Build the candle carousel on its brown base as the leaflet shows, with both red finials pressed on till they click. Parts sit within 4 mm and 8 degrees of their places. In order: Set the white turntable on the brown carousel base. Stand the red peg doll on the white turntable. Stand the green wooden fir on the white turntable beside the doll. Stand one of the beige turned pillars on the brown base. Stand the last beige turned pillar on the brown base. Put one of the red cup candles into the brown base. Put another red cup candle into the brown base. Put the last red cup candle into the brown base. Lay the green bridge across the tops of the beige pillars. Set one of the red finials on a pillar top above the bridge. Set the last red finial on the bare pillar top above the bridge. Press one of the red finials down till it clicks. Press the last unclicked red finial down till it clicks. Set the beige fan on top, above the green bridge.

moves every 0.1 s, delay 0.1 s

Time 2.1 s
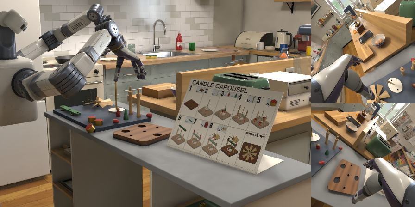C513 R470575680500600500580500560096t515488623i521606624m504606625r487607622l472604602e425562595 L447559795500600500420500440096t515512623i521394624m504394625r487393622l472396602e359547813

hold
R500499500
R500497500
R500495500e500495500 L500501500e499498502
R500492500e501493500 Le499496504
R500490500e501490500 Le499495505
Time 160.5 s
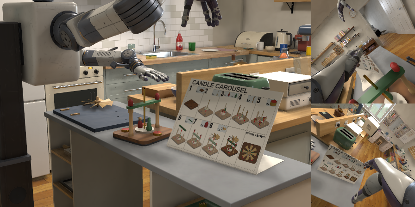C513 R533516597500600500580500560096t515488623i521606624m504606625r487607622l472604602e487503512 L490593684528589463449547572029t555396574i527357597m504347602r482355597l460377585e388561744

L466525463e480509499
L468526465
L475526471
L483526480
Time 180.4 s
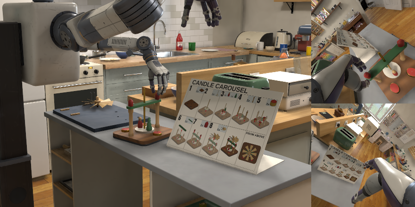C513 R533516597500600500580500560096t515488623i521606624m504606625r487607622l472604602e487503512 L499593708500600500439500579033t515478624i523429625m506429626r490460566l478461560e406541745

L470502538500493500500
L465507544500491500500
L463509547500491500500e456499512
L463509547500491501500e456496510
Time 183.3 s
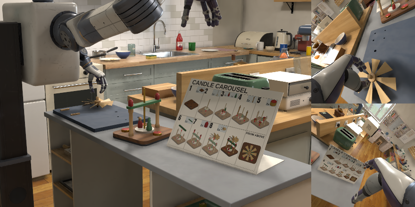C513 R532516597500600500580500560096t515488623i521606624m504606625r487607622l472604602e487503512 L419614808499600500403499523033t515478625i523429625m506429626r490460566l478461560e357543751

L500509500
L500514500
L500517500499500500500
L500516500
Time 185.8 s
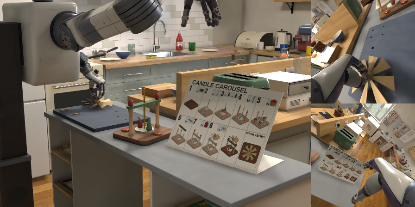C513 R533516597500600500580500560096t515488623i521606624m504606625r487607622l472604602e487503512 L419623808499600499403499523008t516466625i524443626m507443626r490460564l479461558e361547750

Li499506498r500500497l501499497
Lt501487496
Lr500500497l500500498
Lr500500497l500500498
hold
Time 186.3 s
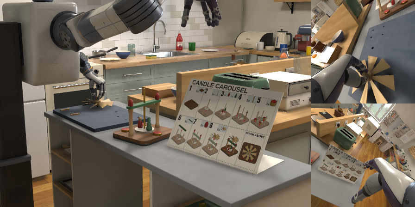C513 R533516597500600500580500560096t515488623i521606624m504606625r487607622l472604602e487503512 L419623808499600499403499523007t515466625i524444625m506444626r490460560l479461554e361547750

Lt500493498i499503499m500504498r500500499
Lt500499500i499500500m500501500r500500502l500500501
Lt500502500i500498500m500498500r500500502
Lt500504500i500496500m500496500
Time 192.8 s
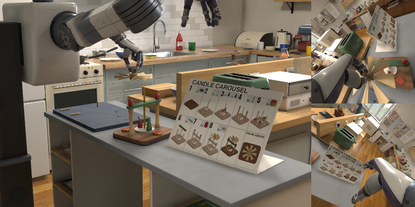C513 R533516597500600500580500560096t515488623i521606624m504606625r487607622l472604602e487503512 L477571709502600498400502508007t515466624i524444625m506445625r490457556l478458551e380532754

L527500452499498499500
L522505462
L516510473500499500500
L508512486
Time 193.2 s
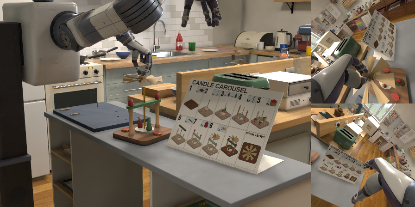C513 R533516597500600500580500560096t515488623i521606624m504606625r487607622l472604602e487503512 L486572693502600497400502506007t515466624i524444625m506445625r490457556l478458551e397535750

L502511495
L499507500t500485495i498508497
L499503501
hold
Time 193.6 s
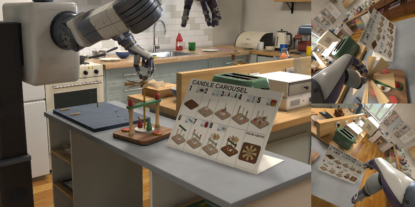C513 R532516597500600500580500560096t515488623i521606624m504606625r487607622l472604602e487503512 L486575692502600497400502506007t515466624i524444625m506445625r490457556l478458551e398537749

hold
hold
L500502499502501499500
L499504499503503499500
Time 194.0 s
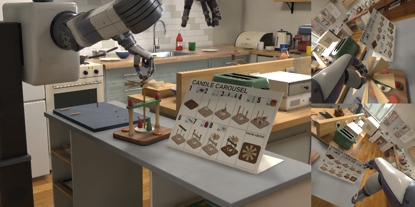C513 R533516597500600500580500560096t515488623i521606624m504606625r487607622l472604602e487503512 L487575692502600498400503506007t515466624i524444625m506445625r490457556l478458551e398537749

L499507499503503499500
L500508499
L500509499
L500509500
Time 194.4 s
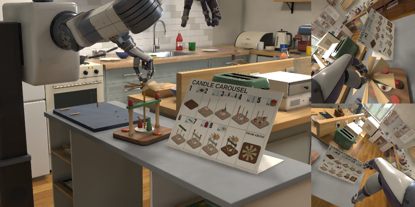C513 R533516597500600500580500560096t515488623i521606624m504606625r487607622l472604602e487503512 L486578692503600500400503509007t515466624i524444625m506445625r490457556l478458551e398538749

L500508500
L500507500
L500505500
L500504500
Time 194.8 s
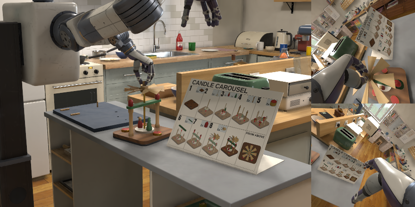C513 R533516597500600500580500560096t515488623i521606624m504606625r487607622l472604602e487503512 L486581692503600500400503509007t515466624i524444625m506445625r490457556l478458551e398540749

hold
hold
hold
L500500500t500489497i499506498m500506498
Lt500496499i500502499m500502499
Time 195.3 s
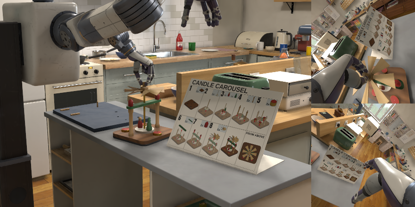C513 R533516597500600500580500560096t515488623i521606624m504606625r487607622l472604602e487503512 L486582692503600500400503509007t515466624i524444625m506445625r490457556l478458551e398540749

Lt500501500i500499500m500499500
Lt500503500i500497500m500497500
Lt500505500i500495500m500495500
Lt500510500i500488500m500487500r500502503l500502503
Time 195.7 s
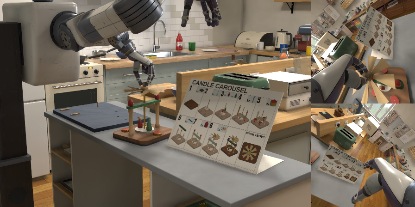C513 R533516597500600500580500560096t515488623i521606624m504606625r487607622l472604602e487503512 L486582692503600500400503509013t515469624i524441625m506442625r490457556l478458551e398540749

Lt500506500i500491500m500489500r500503504
Lt500502500m500493500r500502506l501502506
Lm500499500l501501503
Lr500500502
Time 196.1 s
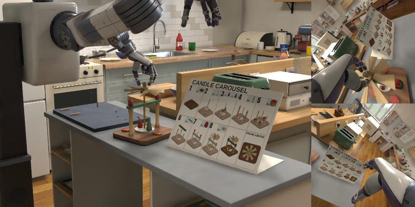C513 R533516597500600500580500560096t515488623i521606624m504606625r487607622l472604602e487503512 L486582692503600500400503509028t515475624i524432625m506431625r490460562l479460556e398540749

Lr500500502l500500502
Lr500500502
Lr500500502
Lr500500502l500500502
Lr500500502
hold
L500498500t500512500i500488500m500488500
L501496500t500521500i500479500m500479500
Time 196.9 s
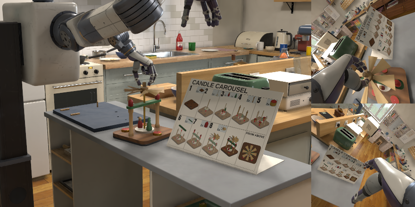C513 R533516597500600500580500560096t515488623i521606624m504606625r487607622l472604602e487503512 L486582692503600500400503509028t515475624i524431625m506432625r490460566l478461559e398540749

L500490501m500481500e502491501
L500484501
L496479506t500504500
L490479512
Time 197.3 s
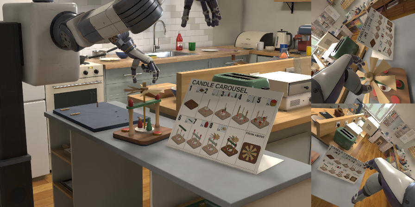C513 R533516597500600500580500560096t515488623i521606624m504606625r487607622l472604602e487503512 L486577692503600500400503509069t515495624i524411625m506411625r490460566l478461559e398536750

L483482522
L476485532
L471487539
L468487541
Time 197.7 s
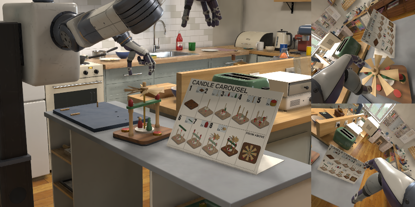C513 R533516597500600500580500560096t515488623i521606624m504606625r487607622l472604602e487503512 L479570702503600500400503509070t515496624i524411625m506411625r490460566l478461559e384533753

L469488539e450488505
L472489537e454488502
L477491531
L484494522
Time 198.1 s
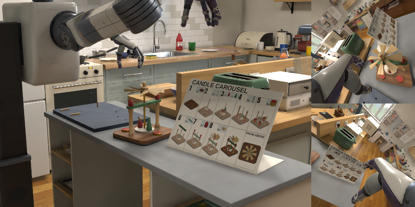C513 R532515597500600500580500560096t515488623i521606624m504606625r487607622l472604602e487503512 L467566717504600500400504509070t515496624i524411625m506411625r490460566l478461559e365528754

L492496512
L497499505
hold
hold
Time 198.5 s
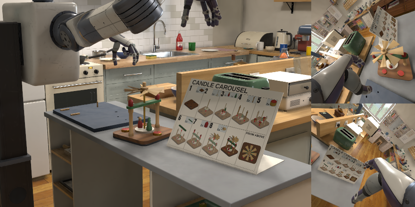C513 R533516597500600500580500560096t515488623i521606624m504606625r487607622l472604602e487503512 L464564721504600500400503509070t515496624i524411625m506411625r490460566l478461559e362528754

L500500500
hold
hold
hold
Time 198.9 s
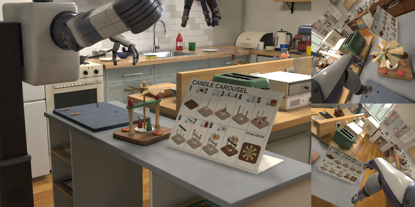C513 R533516597500600500580500560096t515488623i521606624m504606625r487607622l472604602e487503512 L464564721503600500400503509070t515496624i524411625m506411625r490460566l478461559e362528754

hold
hold
hold
hold
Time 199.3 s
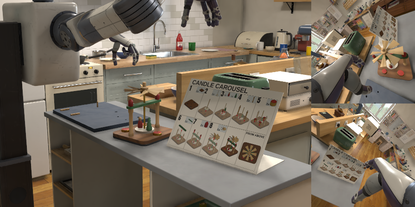C513 R533516597500600500580500560096t515488623i521606624m504606625r487607622l472604602e487503512 L464564721503600500400503509070t515496624i524411625m506411625r490460566l478461559e362528754

done
